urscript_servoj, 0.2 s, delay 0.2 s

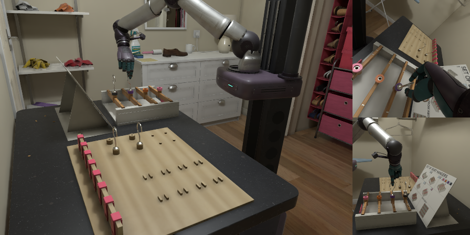R joints 26 59 -25 59 42 94 -149, 514 -283 932, 1 -7 -100, -9 99 -7, 11, tips 15 29 125, 15 65 126, 6 44 75, -10 40 66, -22 39 60. Torso joints 692. Base. Camera 649 987 1223, -27 -89 -37, -96 28 3
servoj([0.4599, 1.0289, -0.4449, 1.0334, 0.7354, 1.6410, -2.5923])
rq_move(227)
set_thumb([0.015, 0.029, 0.125])
set_index([0.015, 0.065, 0.126])
set_middle([0.006, 0.044, 0.075])
set_ring([-0.010, 0.040, 0.066])
set_little([-0.022, 0.039, 0.060])
set_torso([0.692])
set_base([0.000, 0.000, 0.0000])

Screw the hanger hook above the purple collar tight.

servoj([0.4651, 1.0225, -0.4478, 1.0740, 0.7794, 1.5890, -2.5255])
set_index([0.014, 0.065, 0.126])
set_little([-0.021, 0.039, 0.059])
set_base([0.000, 0.000, 0.0003])
